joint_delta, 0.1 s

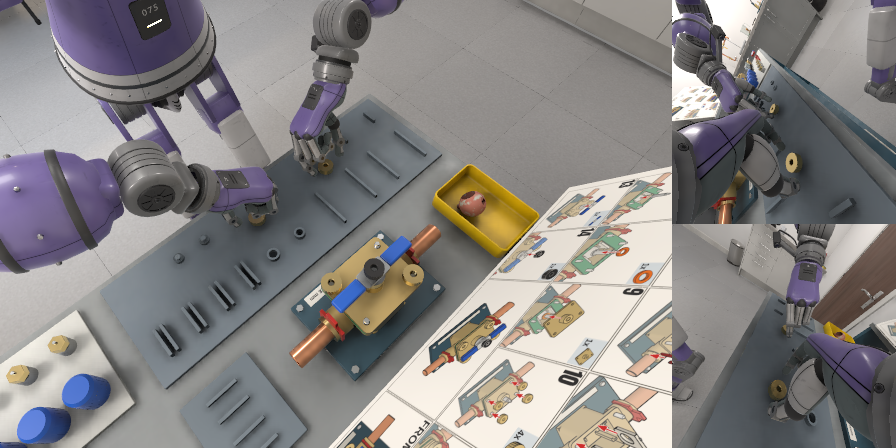R joints 84 52 -101 128 54 -39 3, 307 -47 30, 0 0 -100, 18 98 0, 31, tips 15 15 125, 15 78 126, 7 44 74, -10 40 66. L joints 74 68 -102 137 22 -32 -3, 304 112 29, 41 1 -91, -2 100 0, 31, tips 15 -15 124, 15 -78 125, 6 -44 74, -10 -40 66. Torso joints 472. Base. Camera 655 -160 605, -37 30 -88, 66 75 -2

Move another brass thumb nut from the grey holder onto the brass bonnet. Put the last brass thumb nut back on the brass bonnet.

R488495496485490510496493t500505500i500495500m500501499r500501500 L502491481485475511518493t500496500i500505500m500500499r500499500 B500500500
